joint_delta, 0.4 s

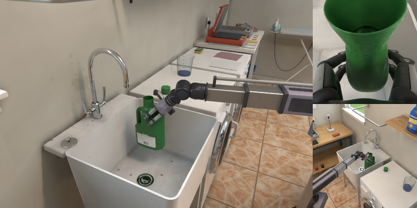R joints 29 121 134 -12 -52 113, 805 -467 847, 46 -45 -77, -73 -68 -4, 71, tips 18 -38 146, 18 49 147, -18 53 146, -18 -42 147. Torso joints 707. Camera 1083 472 1462, -27 -83 -48, -95 30 1

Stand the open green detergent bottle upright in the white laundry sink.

R500500500499502500485t500532491i501447484m501445485r501551482 T452
